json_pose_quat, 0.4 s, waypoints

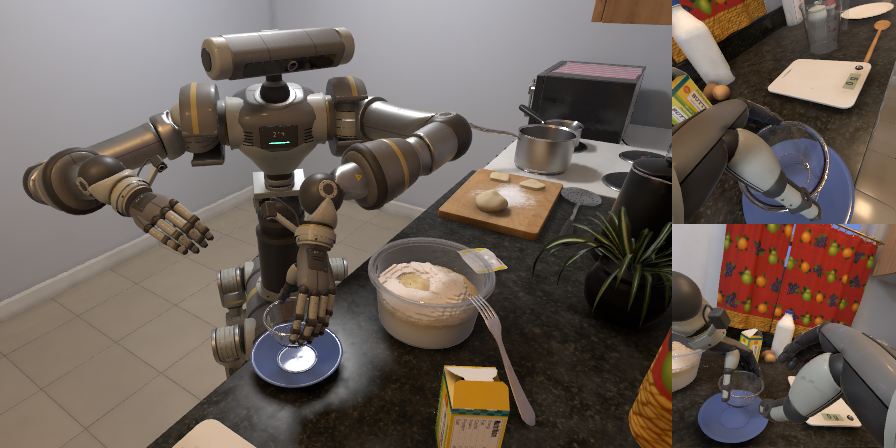R 635 -150 200, 19 67 -72, 82 29 49, 44, tips 13 11 104, 18 67 105, 4 68 105, -11 68 102, -23 70 92. L 720 -26 92, 7 -42 -91, -99 -15 -1, 81, tips 13 11 103, 18 -89 104, 3 -86 106, -10 -84 103, -23 -83 88. Camera 1284 -50 551, -87 15 -47, 18 98 -1
{"right": {"position": [0.635, -0.150, 0.200], "rotation": [0.095, -0.470, -0.798, -0.365], "gripper": 0.044, "thumb": [0.013, 0.011, 0.104], "index": [0.018, 0.067, 0.105], "middle": [0.004, 0.068, 0.105], "ring": [-0.011, 0.068, 0.102], "little": [-0.023, 0.070, 0.092]}, "left": {"position": [0.720, -0.026, 0.092], "rotation": [0.139, 0.740, -0.637, 0.167], "gripper": 0.081, "thumb": [0.013, 0.011, 0.103], "index": [0.018, -0.089, 0.104], "middle": [0.003, -0.086, 0.106], "ring": [-0.010, -0.084, 0.103], "little": [-0.023, -0.083, 0.088]}}

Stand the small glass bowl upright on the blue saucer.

{"right": {"position": [0.635, -0.151, 0.199], "little": [-0.023, 0.071, 0.092]}, "left": {"position": [0.718, -0.024, 0.059], "rotation": [0.139, 0.740, -0.637, 0.166], "gripper": 0.071, "thumb": [0.012, -0.013, 0.107], "index": [0.017, -0.077, 0.107], "middle": [0.004, -0.077, 0.106], "ring": [-0.009, -0.080, 0.104]}}
